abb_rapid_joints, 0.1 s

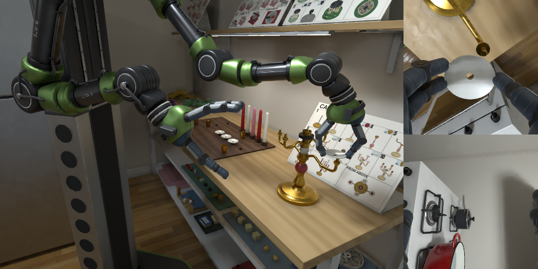R joints 10 -36 141 0 -63 0, 437 -286 342, 97 -18 -14, 14 -2 99, 126, tips 0 -75 146, 12 74 147, -12 74 147. L joints -23 39 59 -13 -62 -159, 707 -26 235, -3 -1 -100, 100 -8 -3, 48, tips 0 33 145, 12 -32 146, -12 -33 147. Torso joints 816. Base. Camera 504 -754 535, -23 90 -36, 97 25 0
T_ROB_R: MoveAbsJ [10.1,-36.3,141.0,-0.4,-62.5,0.4], vmax, fine, tool0;
T_ROB_R: g_MoveTo 126.1;
T_ROB_R: Set_thumb [0.0,-74.9,145.6];
T_ROB_R: Set_index [11.5,73.7,146.7];
T_ROB_R: Set_middle [-11.5,73.7,146.7];
T_ROB_L: MoveAbsJ [-23.1,38.8,59.4,-12.6,-61.5,-158.9], vmax, fine, tool0;
T_ROB_L: g_MoveTo 48.2;
T_ROB_L: Set_thumb [0.0,33.0,145.4];
T_ROB_L: Set_index [11.5,-31.6,146.4];
T_ROB_L: Set_middle [-11.5,-33.0,146.6];
Set_torso [815.8];
Set_base [0.0,0.0,0.0];

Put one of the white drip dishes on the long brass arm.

T_ROB_R: Set_thumb [0.0,-74.8,145.6];
T_ROB_R: Set_index [11.5,73.6,146.8];
T_ROB_R: Set_middle [-11.5,73.6,146.8];
T_ROB_L: MoveAbsJ [-22.5,38.9,59.1,-12.2,-61.2,-159.5], vmax, fine, tool0;
T_ROB_L: g_MoveTo 33.0;
T_ROB_L: Set_thumb [0.0,26.9,144.4];
T_ROB_L: Set_index [11.5,-27.5,146.2];
T_ROB_L: Set_middle [-11.5,-26.0,145.5];
